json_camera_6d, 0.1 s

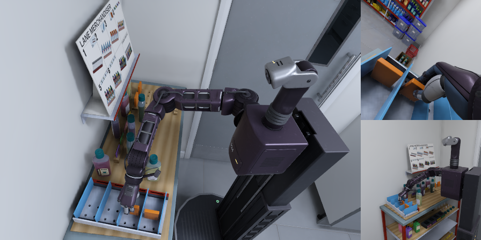R -183 332 844, -13 73 67, -22 64 -74, 7, tips 12 26 104, 19 45 106, 5 47 105, -8 36 47, -18 35 43. Base. Camera 954, 12 -67 -73
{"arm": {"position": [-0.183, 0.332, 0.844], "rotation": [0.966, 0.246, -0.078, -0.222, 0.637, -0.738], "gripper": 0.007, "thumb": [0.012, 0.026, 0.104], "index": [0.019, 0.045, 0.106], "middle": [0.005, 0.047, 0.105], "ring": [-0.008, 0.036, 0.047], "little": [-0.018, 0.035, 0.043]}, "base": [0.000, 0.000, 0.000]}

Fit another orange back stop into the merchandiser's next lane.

{"arm": {"position": [-0.182, 0.333, 0.846], "rotation": [0.966, 0.246, -0.078, -0.222, 0.637, -0.739], "gripper": 0.000, "thumb": [0.014, 0.038, 0.100], "index": [0.017, 0.036, 0.102], "middle": [0.005, 0.043, 0.104], "ring": [-0.008, 0.037, 0.046], "little": [-0.018, 0.035, 0.043]}, "base": [0.000, 0.000, 0.000]}
